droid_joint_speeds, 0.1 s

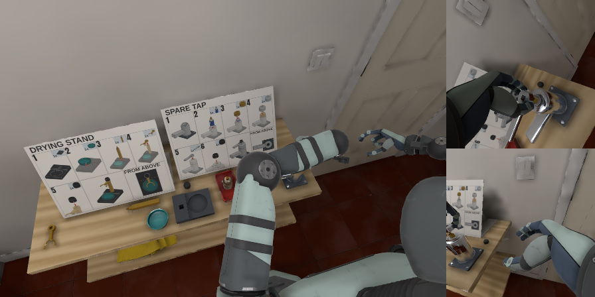R joints 157 61 -33 102 -35 -23 -21, 460 -388 169, 13 76 -64, 99 -16 2, 50, tips 12 8 104, 20 70 106, 5 71 105, -8 34 55. L joints 109 -18 75 72 69 12 -17, 493 -160 160, -1 8 -100, -95 30 3, 24, tips 13 -21 104, 20 -57 105, 5 -59 105, -8 -35 47. Torso joints 776. Base. Camera 109 218 909, 55 -13 -83, -28 -96 -3

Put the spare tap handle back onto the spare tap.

[0.00, 0.00, 0.00, 0.00, 0.00, 0.00, 0.00, 0.37, 0.000, 0.000, 0.000, 0.000, 0.000, 0.000, 0.000, 0.000, 0.000, 0.000, 0.000, 0.000, 0.00, -0.07, -0.03, -0.06, 0.03, -0.01, -0.01, 0.88, 0.000, 0.000, 0.000, 0.000, 0.000, 0.000, 0.000, 0.000, 0.000, 0.000, 0.000, 0.000, 0.000, 0.000, 0.000, 0.00]
